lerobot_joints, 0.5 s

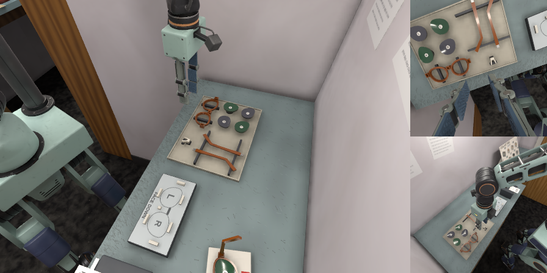R joints -51 18 3 98 -1 64 44, 310 379 1052, -1 0 -100, 18 -98 0, 40. Torso joints 347. Camera 638 -6 1460, -37 52 -77, 82 58 -1
{"j1.pos": -51.4, "j2.pos": 17.8, "j3.pos": 2.6, "j4.pos": 98.2, "j5.pos": -0.6, "j6.pos": 64.3, "j7.pos": 43.8, "grip.pos": 29, "t1.pos": 347.4}

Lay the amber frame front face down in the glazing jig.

{"j1.pos": -57.0, "j2.pos": 32.0, "j3.pos": 3.9, "j4.pos": 88.6, "j5.pos": -2.0, "j6.pos": 59.2, "j7.pos": 47.6, "grip.pos": 29, "t1.pos": 347.3}
